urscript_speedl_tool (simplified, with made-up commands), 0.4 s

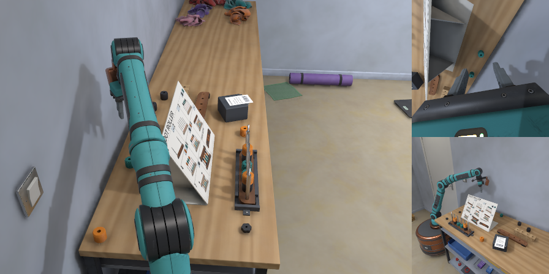R -249 670 1080, -9 99 13, -83 0 -56, 56. Base. Camera 1824, 0 58 81, 100 0 0

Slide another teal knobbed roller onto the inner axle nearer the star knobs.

speedl(in_tool([-0.137, -0.010, 0.150, 0.07, -0.18, 0.26]), a=5)
rq_move(125)
set_base([0.000, 0.000, 0.000])
